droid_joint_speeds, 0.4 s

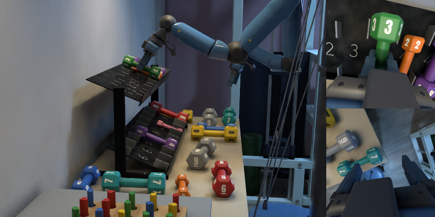R joints 38 -11 120 8 -94 -25, 365 -401 211, 29 -6 -96, -20 -98 0, 94. L joints 7 35 84 2 -87 -3, 729 287 371, 53 3 -85, 6 -100 0, 26. Torso joints 774. Base. Camera 230 2139 587, 21 -96 -21, -98 -21 0

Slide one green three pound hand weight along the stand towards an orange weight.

[0.00, 0.00, 0.00, 0.00, 0.00, 0.00, 0.00, 0.00, -0.03, -0.15, 0.00, 0.18, 0.00, 1.00, 0.000, 0.000, 0.000, 0.000]
